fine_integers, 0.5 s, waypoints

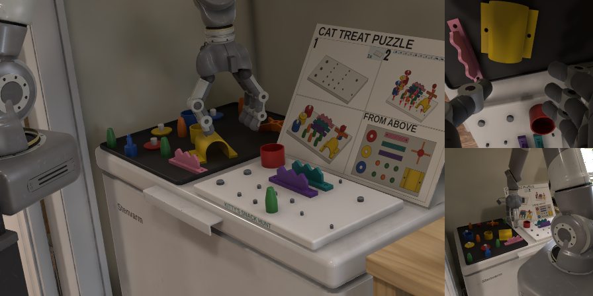R 491 -196 97, 0 -1 -100, 81 -59 0, 70, tips 0 -48 176, 30 45 178, 0 45 178, -30 46 178. Base. Camera -755 -1031 591, 77 53 -35, 54 -84 -9
49105,-19609,9726,27950,14196,-57,6971,0,-4758,17583,3035,4531,17805,0,4542,17834,-3034,4551,17834,0,0,0

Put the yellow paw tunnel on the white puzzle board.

51193,-13441,9286,28454,13285,-22,7019,0,-4700,17563,3034,4522,17771,0,4583,17838,-3034,4591,17838,10,0,0
